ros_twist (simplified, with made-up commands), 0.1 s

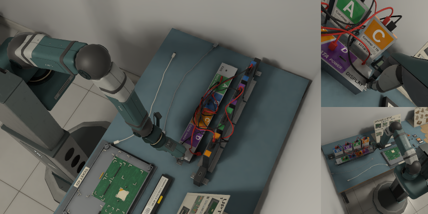R 92 -550 52, 1 -7 -100, 1 -100 7, 0, tips 12 36 125, 16 53 126, 6 45 63. Base. Camera -303 -807 1431, 36 28 -89, 49 -87 -7

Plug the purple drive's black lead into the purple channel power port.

twist: {linear: {x: 0.010, y: -0.002, z: -0.013}, angular: {x: 0.00, y: 0.00, z: 0.00}}
gripper: {position: 0.000}
thumb: {thumb_x: 0.000, thumb_y: 0.000, thumb_z: 0.000}
index: {index_x: -0.002, index_y: 0.011, index_z: 0.004}
middle: {middle_x: 0.000, middle_y: 0.000, middle_z: 0.000}
cmd_vel: {linear: {x: 0.000, y: 0.000}, angular: {z: 0.00}}
